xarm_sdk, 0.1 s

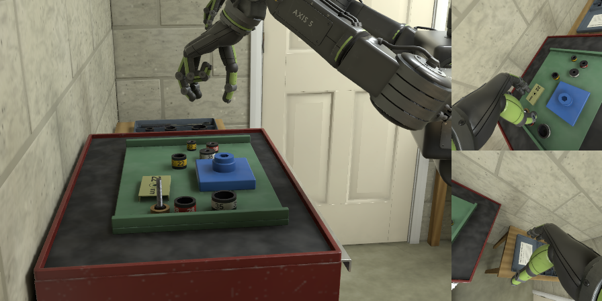R 564 -174 272, 0 0 -100, 100 0 0, 96, tips 15 -12 123, 21 106 124, 4 106 125, -13 107 122, -28 104 102. L 517 330 204, -1 -1 -100, -97 23 1, 47, tips 15 -16 124, 24 -76 125, 6 -80 125, -10 -40 66, -21 -39 59. Base. Camera 324 1300 431, 16 -93 -32, -99 -17 0
right.set_servo_cartesian([563.7, -174.2, 271.7, -179.9, 0.0, 90.0])
right.set_gripper_position(850)
right.move_thumb(14.9, -12.0, 123.1)
right.move_index(21.1, 105.6, 124.2)
right.move_middle(3.9, 106.3, 125.3)
right.move_ring(-12.5, 106.7, 121.6)
right.move_little(-28.2, 104.4, 102.2)
left.set_servo_cartesian([517.1, 330.2, 204.5, 179.6, -0.9, -103.0])
left.set_gripper_position(419)
left.move_thumb(15.1, -15.8, 124.4)
left.move_index(23.8, -76.4, 125.4)
left.move_middle(5.8, -79.9, 125.4)
left.move_ring(-10.2, -40.0, 65.7)
left.move_little(-21.3, -39.5, 59.4)
base.move(0.0, 0.0, 0.0)

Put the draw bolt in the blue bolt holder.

right.set_servo_cartesian([563.6, -174.4, 271.8, -179.9, 0.0, 90.0])
left.set_servo_cartesian([547.4, 372.3, 172.0, 179.8, -0.5, -109.0])
left.set_gripper_position(262)
left.move_thumb(15.0, -24.8, 124.4)
left.move_index(23.8, -66.4, 125.4)
left.move_middle(5.8, -67.9, 125.4)
left.move_ring(-10.2, -40.1, 65.7)
left.move_little(-20.9, -39.5, 59.1)
